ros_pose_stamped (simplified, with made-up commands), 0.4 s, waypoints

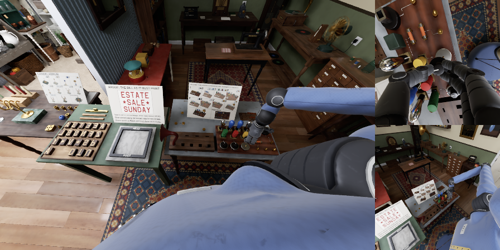R 372 -567 152, 5 -12 -99, -71 69 -12, 14, tips 0 -19 176, 15 19 178, -15 17 177. Base. Head -20 54. Camera 119 -36 890, 55 -19 -81, -34 -94 -1
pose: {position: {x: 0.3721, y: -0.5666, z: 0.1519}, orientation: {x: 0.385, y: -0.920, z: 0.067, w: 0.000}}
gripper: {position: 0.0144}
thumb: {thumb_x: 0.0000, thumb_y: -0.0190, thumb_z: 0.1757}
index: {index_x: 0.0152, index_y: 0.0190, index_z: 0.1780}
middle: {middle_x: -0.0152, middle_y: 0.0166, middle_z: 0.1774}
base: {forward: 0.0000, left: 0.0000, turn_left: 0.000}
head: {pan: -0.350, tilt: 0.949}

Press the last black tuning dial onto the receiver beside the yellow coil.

pose: {position: {x: 0.3600, y: -0.5728, z: 0.1135}, orientation: {x: 0.385, y: -0.920, z: 0.068, w: 0.001}}
gripper: {position: 0.0000}
thumb: {thumb_x: 0.0000, thumb_y: 0.0110, thumb_z: 0.1612}
index: {index_x: 0.0152, index_y: -0.0085, index_z: 0.1656}
middle: {middle_x: -0.0152, middle_y: -0.0069, middle_z: 0.1663}
base: {forward: 0.0000, left: 0.0000, turn_left: -0.001}
